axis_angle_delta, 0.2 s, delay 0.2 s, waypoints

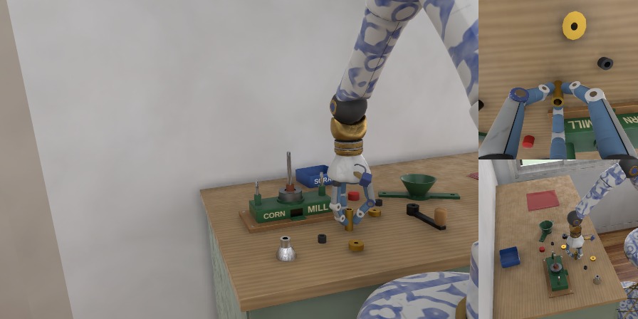R 501 -4 31, 0 0 -100, 59 81 0, 12, tips 0 -15 146, 12 6 147, -12 7 146. Base. Camera -213 364 369, 96 -17 -23, -19 -98 -8

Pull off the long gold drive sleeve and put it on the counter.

position: 0.0 0.0 0.0; gripper: 1.5; thumb: 0.0 -0.2 0.0; index: 0.1 0.1 0.0; middle: -0.2 0.1 0.0
base: 0.0 0.0 0.0
